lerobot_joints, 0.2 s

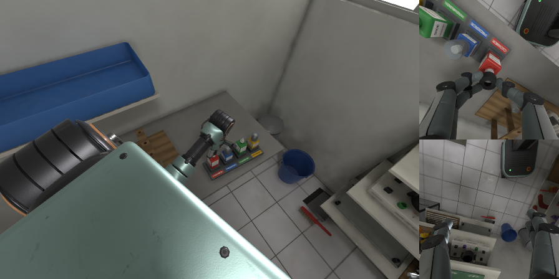R joints -6 77 124 76 -92 -57, 376 -405 367, 0 0 -100, 0 100 0, 126, tips 0 -75 146, 12 74 147, -12 74 147. L joints 4 6 100 -2 -104 11, 443 301 177, 2 14 -99, -98 -20 -5, 20, tips 0 19 145, 12 -18 147, -12 -18 146. Torso joints 924. Base. Head 40 55. Camera 108 44 875, 44 37 -82, 64 -77 0
{"right_j1.pos": -5.8, "right_j2.pos": 76.6, "right_j3.pos": 123.7, "right_j4.pos": 75.7, "right_j5.pos": -92.5, "right_j6.pos": -57.3, "right_grip.pos": 100, "right_thumb_x.pos": 0.0, "right_thumb_y.pos": -74.9, "right_thumb_z.pos": 145.6, "right_index_x.pos": 11.5, "right_index_y.pos": 73.7, "right_index_z.pos": 146.7, "right_middle_x.pos": -11.5, "right_middle_y.pos": 73.7, "right_middle_z.pos": 146.7, "left_j1.pos": 4.3, "left_j2.pos": 6.2, "left_j3.pos": 100.5, "left_j4.pos": -2.1, "left_j5.pos": -103.6, "left_j6.pos": 11.0, "left_grip.pos": 16, "left_thumb_x.pos": 0.0, "left_thumb_y.pos": 18.9, "left_thumb_z.pos": 144.9, "left_index_x.pos": 11.5, "left_index_y.pos": -18.2, "left_index_z.pos": 146.5, "left_middle_x.pos": -11.5, "left_middle_y.pos": -18.3, "left_middle_z.pos": 146.1, "t1.pos": 924.2, "forward.pos": 0.0, "left.pos": 0.0, "turn_left.pos": 0.0, "pan.pos": 39.9, "tilt.pos": 55.1}

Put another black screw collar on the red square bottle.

{"right_j1.pos": -5.8, "right_j2.pos": 76.6, "right_j3.pos": 123.7, "right_j4.pos": 75.7, "right_j5.pos": -92.5, "right_j6.pos": -57.3, "right_grip.pos": 100, "right_thumb_x.pos": 0.0, "right_thumb_y.pos": -74.9, "right_thumb_z.pos": 145.6, "right_index_x.pos": 11.5, "right_index_y.pos": 73.6, "right_index_z.pos": 146.8, "right_middle_x.pos": -11.5, "right_middle_y.pos": 73.6, "right_middle_z.pos": 146.8, "left_j1.pos": 4.1, "left_j2.pos": 6.2, "left_j3.pos": 99.5, "left_j4.pos": -2.1, "left_j5.pos": -102.5, "left_j6.pos": 11.1, "left_grip.pos": 4, "left_thumb_x.pos": 0.0, "left_thumb_y.pos": 5.1, "left_thumb_z.pos": 139.9, "left_index_x.pos": 11.5, "left_index_y.pos": -5.5, "left_index_z.pos": 142.4, "left_middle_x.pos": -11.5, "left_middle_y.pos": -8.0, "left_middle_z.pos": 143.0, "t1.pos": 924.2, "forward.pos": 0.0, "left.pos": 0.0, "turn_left.pos": 0.0, "pan.pos": 39.8, "tilt.pos": 55.1}
